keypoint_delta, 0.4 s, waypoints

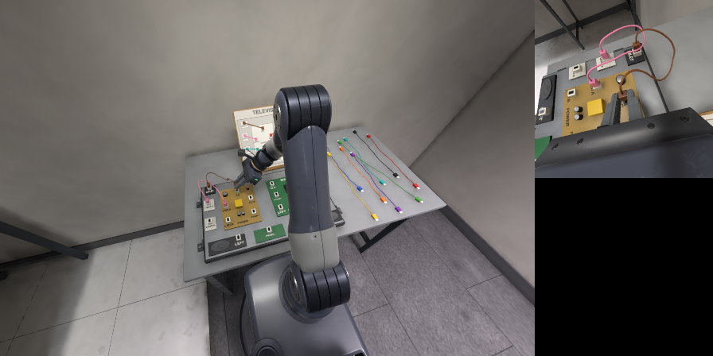R -131 619 468, -68 71 -19, -26 1 97, 15. Base. Head -15 51. Camera 722, 0 78 63, 100 0 0

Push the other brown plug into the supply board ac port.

R500513501498500514505499486 B500500500 E500500
